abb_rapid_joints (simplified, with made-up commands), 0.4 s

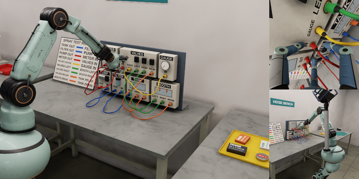R joints 11 22 101 111 17 74, 673 -63 242, 82 11 -56, -57 19 -80, 61, tips 0 -39 147, 34 20 147, -32 19 147. Torso joints 256. Base. Camera -787 -1092 748, 79 50 -35, 53 -85 1
MoveAbsJ [10.8,21.6,101.2,111.5,17.2,73.5], v10, fine, tool0;
g_MoveTo 61.3;
Set_thumb [0.0,-39.1,146.7];
Set_index [34.2,20.2,146.5];
Set_middle [-32.0,18.7,146.5];
Set_torso [256.2];
Set_base [0.0,0.0,0.0];

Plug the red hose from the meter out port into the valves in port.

MoveAbsJ [13.3,9.8,112.5,101.5,19.7,82.7], v200, fine, tool0;
g_MoveTo 59.5;
Set_thumb [0.0,-38.3,147.0];
Set_index [32.3,18.6,146.5];
Set_middle [-31.5,18.7,145.8];
Set_base [0.2,0.0,0.0];
